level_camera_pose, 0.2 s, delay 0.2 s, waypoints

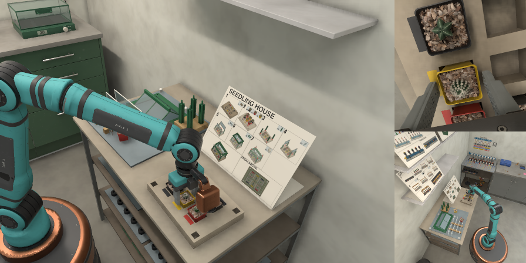R -5 807 713, 0 100 -1, 81 0 58, 59. Base. Camera 865, 2 60 80, 100 -4 0
R499702428500600499581500558059 B500500500

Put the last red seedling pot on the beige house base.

R491689438499600500581500559059
